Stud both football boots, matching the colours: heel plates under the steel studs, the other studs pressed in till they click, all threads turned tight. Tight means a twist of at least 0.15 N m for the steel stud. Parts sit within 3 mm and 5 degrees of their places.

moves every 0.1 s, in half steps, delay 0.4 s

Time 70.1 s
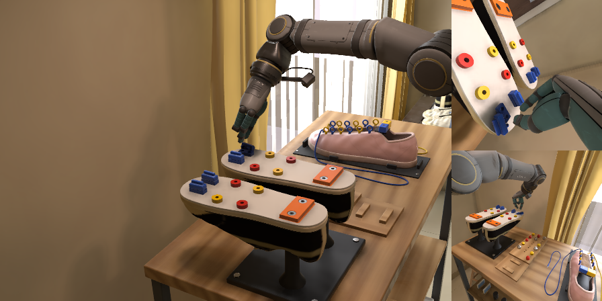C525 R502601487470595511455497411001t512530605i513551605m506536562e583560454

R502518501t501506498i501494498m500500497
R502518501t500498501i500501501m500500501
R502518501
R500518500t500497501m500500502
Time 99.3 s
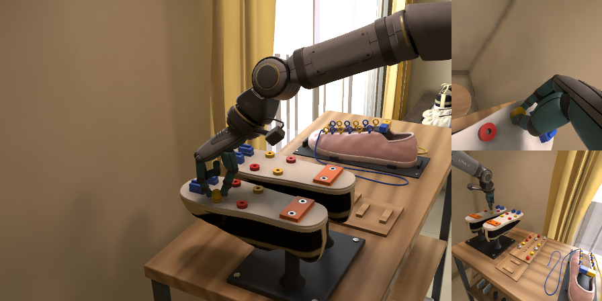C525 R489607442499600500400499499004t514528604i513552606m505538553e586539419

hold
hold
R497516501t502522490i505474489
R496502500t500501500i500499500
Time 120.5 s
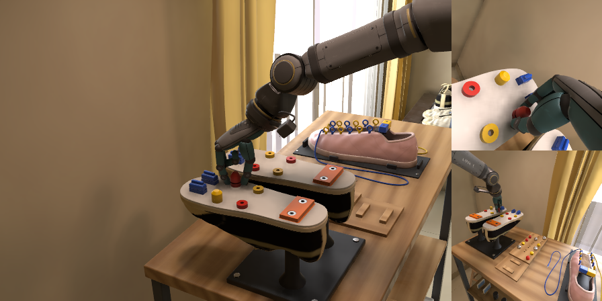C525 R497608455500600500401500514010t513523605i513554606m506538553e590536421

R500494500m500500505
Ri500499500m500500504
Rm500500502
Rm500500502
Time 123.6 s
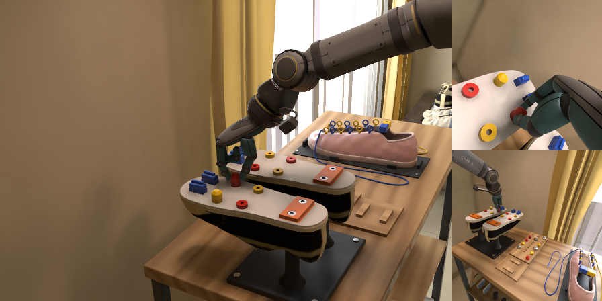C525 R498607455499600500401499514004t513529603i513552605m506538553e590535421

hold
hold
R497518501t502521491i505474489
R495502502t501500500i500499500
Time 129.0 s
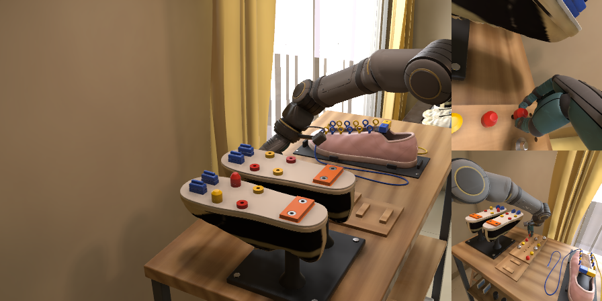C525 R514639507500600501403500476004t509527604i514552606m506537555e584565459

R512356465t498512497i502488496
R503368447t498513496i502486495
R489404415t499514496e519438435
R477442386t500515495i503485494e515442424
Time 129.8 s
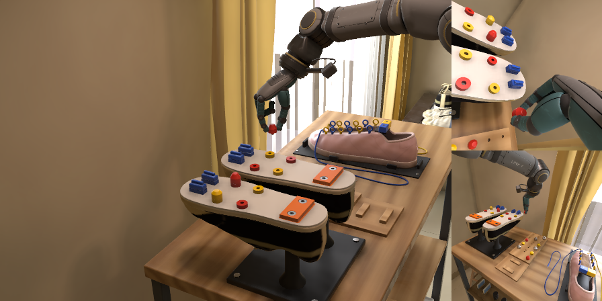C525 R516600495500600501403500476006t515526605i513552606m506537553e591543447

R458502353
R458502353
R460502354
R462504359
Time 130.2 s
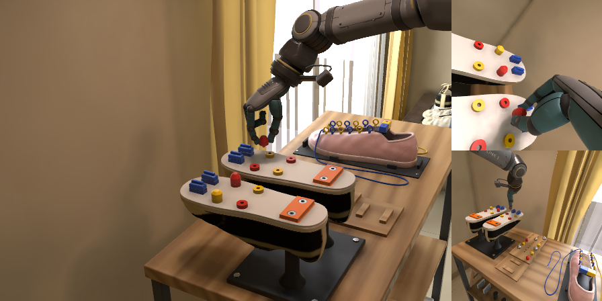C525 R510598473500600501403500476005t515526605i513551605m506537553e594536435

R470520386
R477534420t500520493
R489534458
hold
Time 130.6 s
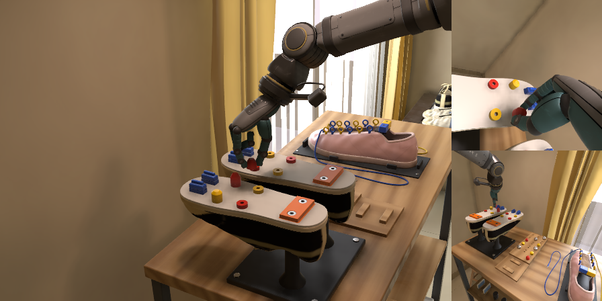C525 R504599450500600501403501476005t515527604i513552605m506537553e596532426

R500508496
hold
hold
hold
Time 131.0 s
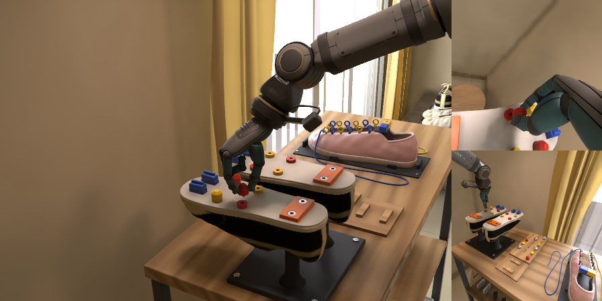C525 R500603437501600501403501476005t515527604i513552605m506537553e595532422

R497502501
R496504500
R496508500
R497510501
R499512502
R502512501
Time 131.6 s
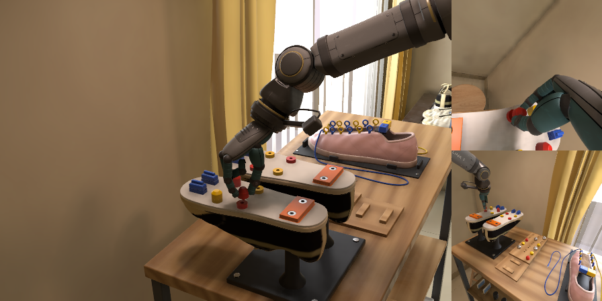C525 R500604436500600500403500476005t514527605i513552605m506537553e595532422

hold
hold
hold
hold
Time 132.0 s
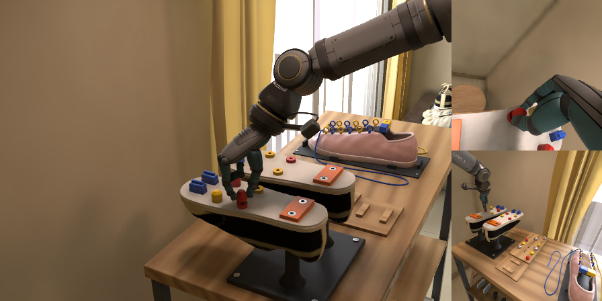C525 R500605436500600500403500476005t514527605i513552605m506537553e594533422

R501504503t501530485i506469483
R502508501t504541474i509460471
R502512501t505541473
R502518501t506541473i510459470
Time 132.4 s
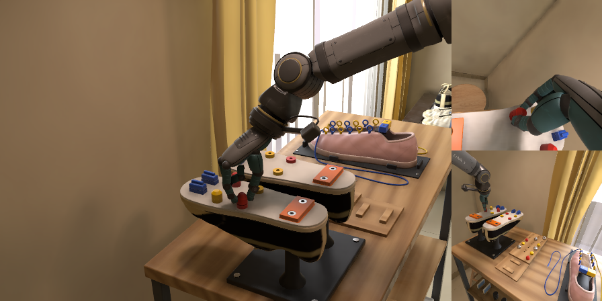C525 R500606436500600500403500476005t514527605i513552605m506537553e594533422

R502522501
R504528502t506540474i510458469
R504532502
R503536504
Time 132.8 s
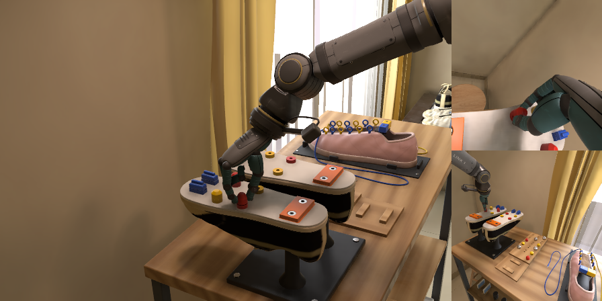C525 R500607436500600501403500476004t513528604i513552605m506537553e594533422

hold
R501534503i510457471
hold
hold
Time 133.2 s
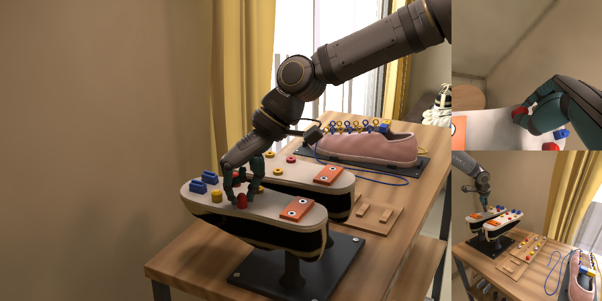C525 R500607436499600501403499476003t513530603i513554605m506537553e594533422

R497516501t504530483i508464481e492506494
R494502499t501511496i502486496e494504490
R494498499t500499500i500501500
R496498500i500502500
R497494501t500500499i500503500
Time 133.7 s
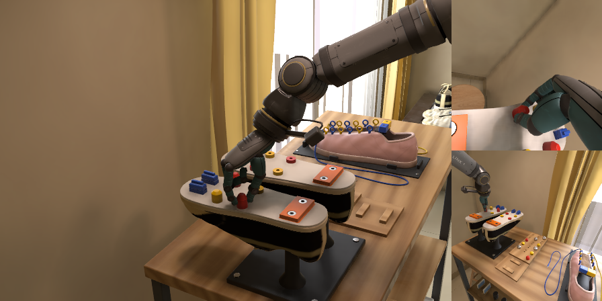C525 R501608436498600500403498476002t513531603i513554605m506537553e594533422

R498484504t500500499i500503500
R503462515t500496500i500505500m500500501
R512442533t500494500i500503500m500499505
R530446568t500494501i500501500m500499506
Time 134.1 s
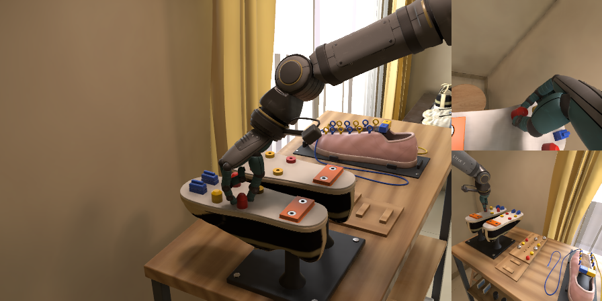C525 R500607436500600500403500476007t513527604i513555605m506537553e594533421

R543464602t500496501m499499506
R552484627t500499501m499500505
R556494638
R556496641
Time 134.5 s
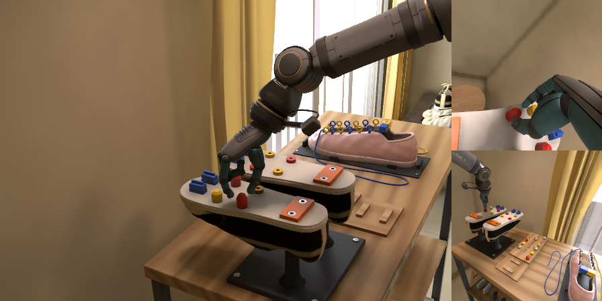C525 R500603438500600500403500476012t513524603i513559605m506537554e595532421

R558498642
R558498642
R559500640
R557504639e485530558
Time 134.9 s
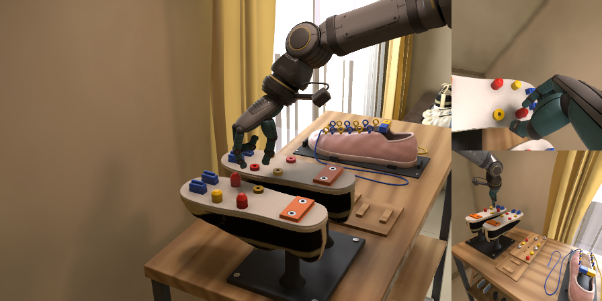C525 R507598455500600500403500476015t513520604i513559605m505536561e597531427

R555516636e482538563
R543548616e476544562
R528584592
R513618561
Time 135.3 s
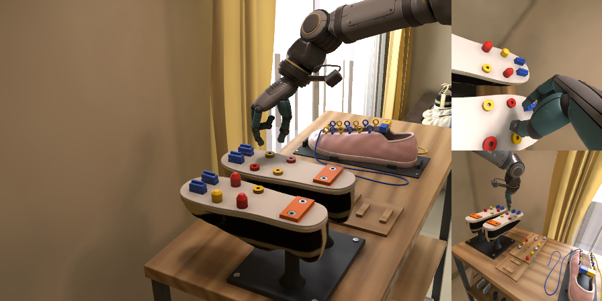C525 R516598477500600500403500476015t513520605i513559605m505536562e597534435

R503638538
R497646523500500500500
R495644518
R495626513
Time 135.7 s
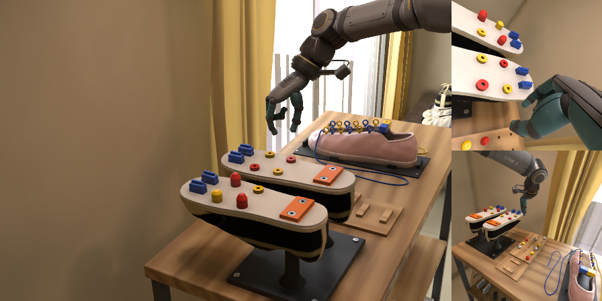C525 R523604496500600500403500476015t513520605i513559605m505536562e594540444

R496602507
R498564504
R500534500
hold
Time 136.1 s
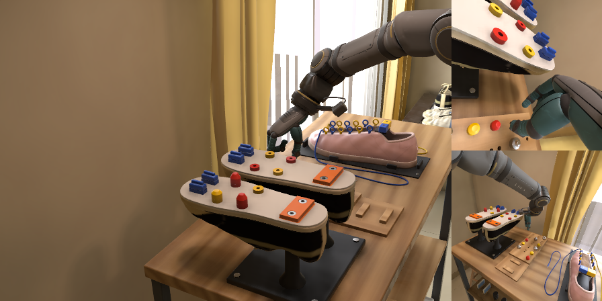C525 R523625501500600500403500476015t513520605i513559605m505536562e590549452

hold
hold
hold
R501508498
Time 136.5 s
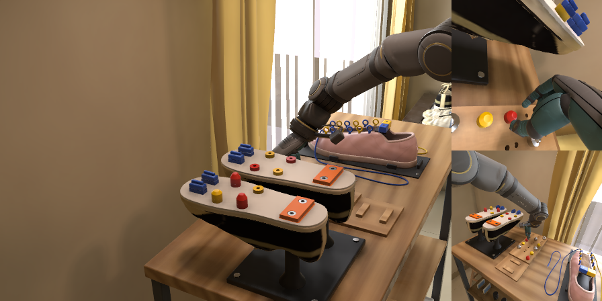C525 R522639502500600500403500476015t513520605i513559605m505536562e587555455

R501516498
R502524496499500502500e492512502
R501524498t500503500i500498500
R501518498t500505500i500496500
R500512500t500505500
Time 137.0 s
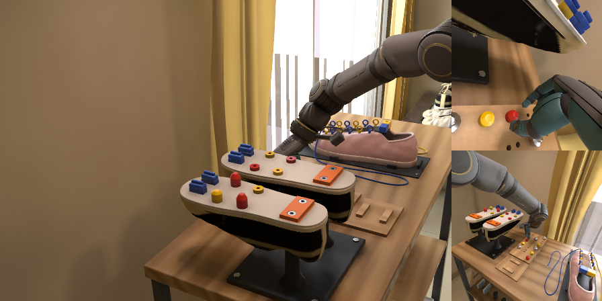C525 R523639502500600500403500476015t513520605i513559605m505536562e587555456

Rt500505500i500496500
Rt500504500i500496500
Rt499504500i500496500
Rt500501500i500499500
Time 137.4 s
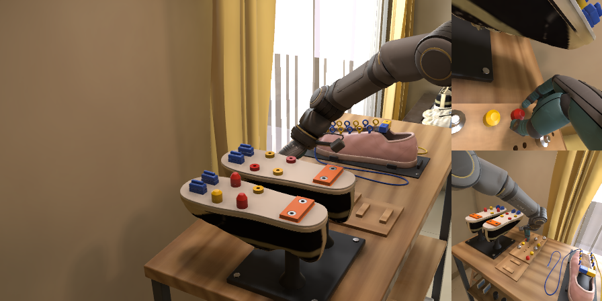C525 R523643501500600500403500476012t513522605i513558605m505536562e586557456

Rt500508497i501492497m500500499
Rt501516494i502485495m500500497
R500498500t502520492i503481493
R500494500m500500497
R500484500m500500497
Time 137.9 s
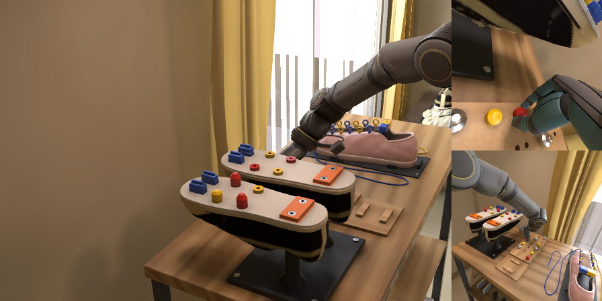C525 R523644501499600500403499476007t513526605i513555606m505536562e586557456

R500474500
R500448500m500500497
R499422497
R500390496
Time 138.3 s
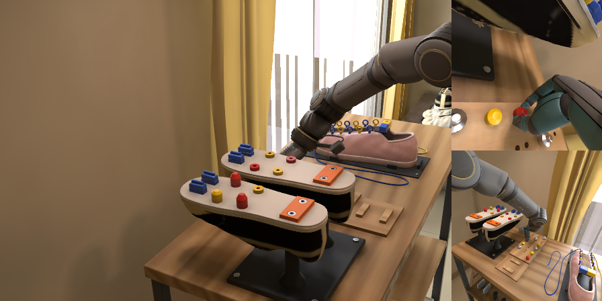C525 R523643501500600500403499476004t513528604i513553605m505536559e586557456

R499366493i503481493m500500498
R499352493
R496348491
R488356476m500501499
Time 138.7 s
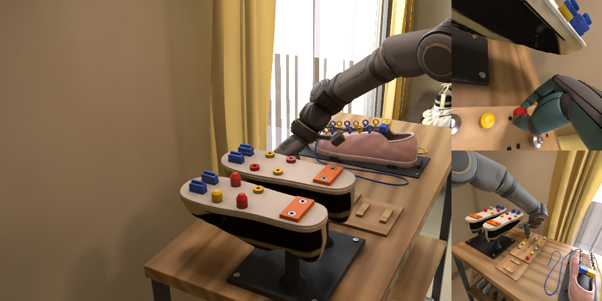C525 R523637501500600500403500476004t513528604i513553605m505537556e587554454

R476370456
R460408422
R443446395e499468438
R432480376e492474434
